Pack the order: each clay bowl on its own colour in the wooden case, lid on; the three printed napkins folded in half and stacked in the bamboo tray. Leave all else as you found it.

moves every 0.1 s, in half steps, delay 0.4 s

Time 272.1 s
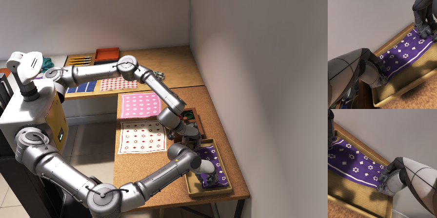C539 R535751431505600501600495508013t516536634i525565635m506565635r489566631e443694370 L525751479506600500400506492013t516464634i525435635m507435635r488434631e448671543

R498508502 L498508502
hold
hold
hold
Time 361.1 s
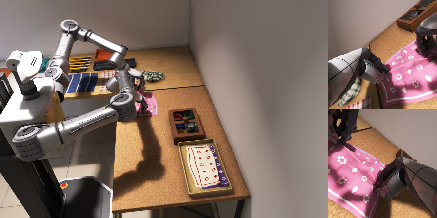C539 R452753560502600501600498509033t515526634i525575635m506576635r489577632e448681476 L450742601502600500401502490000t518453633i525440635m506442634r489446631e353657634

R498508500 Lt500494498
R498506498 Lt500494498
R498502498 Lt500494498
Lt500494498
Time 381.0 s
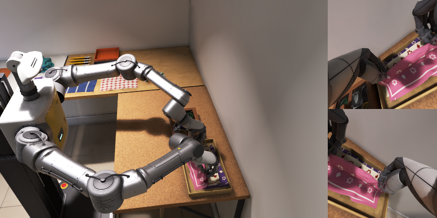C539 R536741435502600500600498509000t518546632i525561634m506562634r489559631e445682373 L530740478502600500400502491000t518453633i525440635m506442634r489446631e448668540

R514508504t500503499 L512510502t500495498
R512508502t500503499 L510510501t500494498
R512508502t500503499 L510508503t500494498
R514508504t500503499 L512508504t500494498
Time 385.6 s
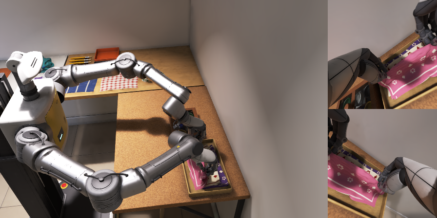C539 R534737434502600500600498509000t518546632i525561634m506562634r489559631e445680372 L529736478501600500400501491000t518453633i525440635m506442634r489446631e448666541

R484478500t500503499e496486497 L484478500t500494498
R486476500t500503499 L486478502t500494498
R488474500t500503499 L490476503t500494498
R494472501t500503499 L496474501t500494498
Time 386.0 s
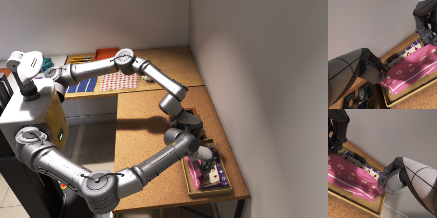C539 R530732434502600500600498509000t518546632i525561634m506562634r489559631e443677370 L526732478501600500400501491000t518453633i525440635m506442634r489446631e447662543

R500474502t500503499 L502476502t500494498
R510480503t500503499 L510482503t500494498
R518488505t500503499 L518490505t500494498
R519494505t500503499 L520498503t500494498
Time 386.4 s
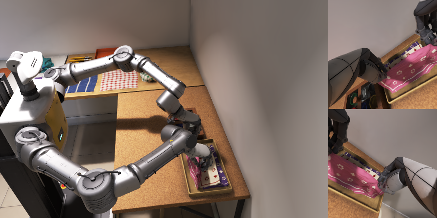C539 R528728434502600500600498509000t518546632i525561634m506562634r489559631e441674368 L523727477501600500400501491000t518453633i525440635m506442634r489446631e446658544

R518498503t500503499 L518500503t500494498
R514498502t500503499 L512498504t500494498
R508498503t500503499 L506496503t500494498
Rt500503499 L502496502t500494498
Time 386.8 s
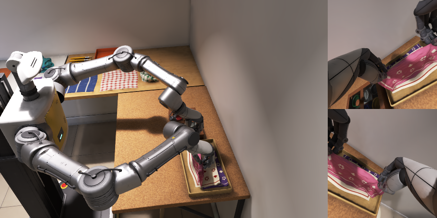C539 R531724434501600500600499509000t518546632i525561634m506562634r489559631e442673370 L527724478501600500400501491000t518453633i525440635m506442634r489446631e446658543

R500496502t500503499 Lt500494498
Rt500503499 Lt500494498
R498498502t500503499 Lt500494498
Rt500503499 Lt500494498
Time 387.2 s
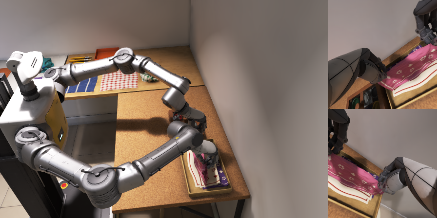C539 R534725434501600500600499509000t518546632i525561634m506562634r489559631e444673372 L529724478501600500400501491000t518453633i525440635m506442634r489446631e446660542

Rt500503499 Lt500494498
Rt500503499 Lt500494498
Rt500503499 Lt500494498
Rt500503499 Lt500494498
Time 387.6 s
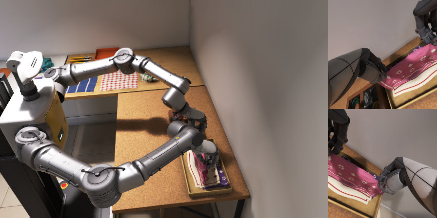C539 R534725434501600500600499509000t518546632i525561634m506562634r489559631e444673372 L530724478501600500400501491000t518453633i525440635m506442634r489446631e446660541

Rt500503499 Lt500494498
Rt500503499 Lt500494498
Rt500503499 Lt500494498
Rt500503499 Lt500494498
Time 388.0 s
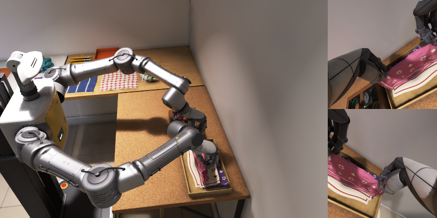C539 R534725434501600500600499509000t518546632i525561634m506562634r489559631e444673372 L530724478501600500400501491000t518453633i525440635m506442634r489446631e446660542

Rt500503499 Lt500494498
Rt500503499 Lt500494498
Rt500503499 Lt500494498
R496496501t500503499 Lt500494498
R496494501t500503499 L496494501t500494498
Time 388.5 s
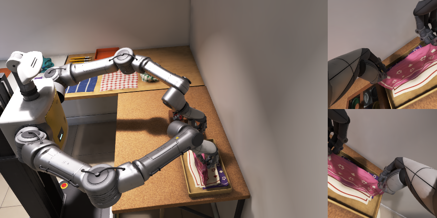C539 R534725434501600500600499509000t518546632i525561634m506562634r489559631e444673372 L530724478501600500400501491000t518453633i525440635m506442634r489446631e446660542

R494490501t500503499 L494490501t500494498
R490486501t500503499 L490484501t500494498
R488482502t500503499 L486480502500500498500t500494498
R486478502500502500500t500503499 L486478502t500494498
R484476502t500503499 L486478502t500494498
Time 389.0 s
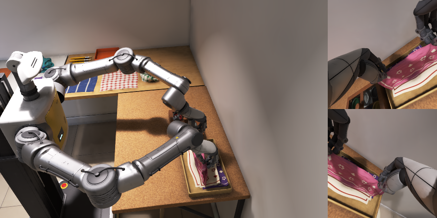C539 R534724434501600500600499509000t518546632i525561634m506562634r489559631e444673372 L529724478501600500400501491000t518453633i525440635m506442634r489446631e446660542

R484478500t500503499 L484478502t500494498
R482480499t500503499 L482478499500502500500t500494498
R480482501t500503499 L480482499t500494498
R478486501t500503499 L478486501t500494498
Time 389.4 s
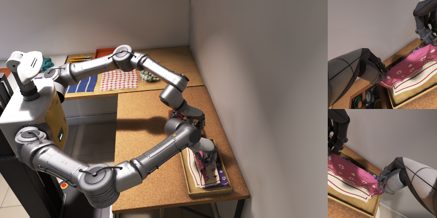C539 R532720434502600500600498509000t518546632i525561634m506562634r489559631e443671371 L527720478502600500400502491000t518453633i525440635m506442634r489446631e445657543

R476492500t500503499 L474492500t500494498
R474496500t500503499 L474496500t500494498
R474498500t500503499 L474496500t500494498
R474496498t500503499 L474496500t500494498
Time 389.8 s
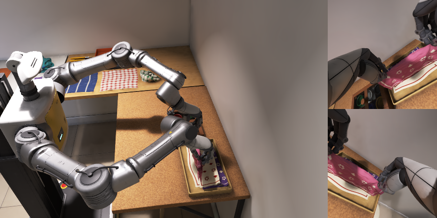C539 R528717434502600500600498509000t518546632i525561634m506562634r489559631e441669369 L524716477502600500400502492000t518453633i525440635m506442634r489446631e444653544

R474496498t500503499 L472498500t500494498e496488501
R474498500500500500500t500503499 L472500500t500494498
R474498500t500503499 L474498500t500494498
R474498500t500503499 L474498500t500494498
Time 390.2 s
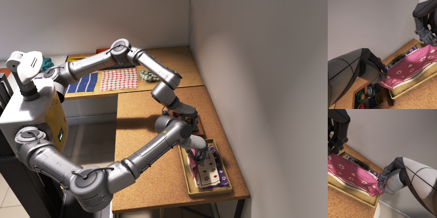C539 R523717433502600500600498509000t518546632i525561634m506562634r489559631e438668366 L518716477502600500400502492000t518453633i525440635m506442634r489446631e443651547

R474498500t500503499 L474498500t500494498
R474498498t500503499 L474498500t500494498
R474498498t500503499 L472498500t500494498
R476502500500500500500t500503499 L474502498t500495498
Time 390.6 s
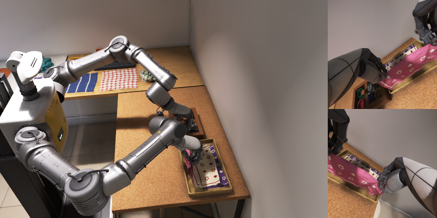C539 R518716433502600500600498508000t518546632i525561634m506562634r489559631e436667363 L513716476502600500400502492000t518453633i525440635m506442634r489446631e442647548

R478506501t500503499 L478508499t500495498
R482512501t500503499 L484514500t500494498
R488518500t500503499 L490520501t500494498
R496520501t500503499 L500520502t500494498
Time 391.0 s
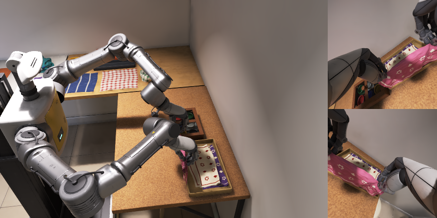C539 R512717432502600500600498508000t518546632i525561634m506562634r489559631e433667361 L508716476502600500400502492000t518453633i525440635m506442634r489446631e441645549

R502520502t500503499 L508518503t500494498
R508516503t500503499 L514516504t500494498
R514512504t500503499 L518510505t500494498
R518508503t500503499 L519506505t500494498
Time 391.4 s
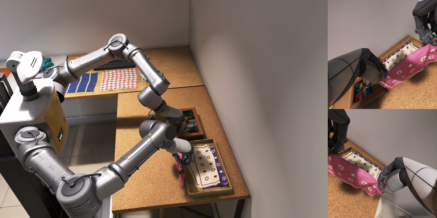C539 R510720432502600500600498508000t518546632i525561634m506562634r489559631e431667359 L505720475502600500400502492000t518453633i525440635m506442634r489446631e441645549

R520506503t500503499 L521504505t500494498
R522504503t500503499 L520504503t500494498
R521504505t500503499 L520506503t500494498
R520504503t500503499 L521506505t500494498
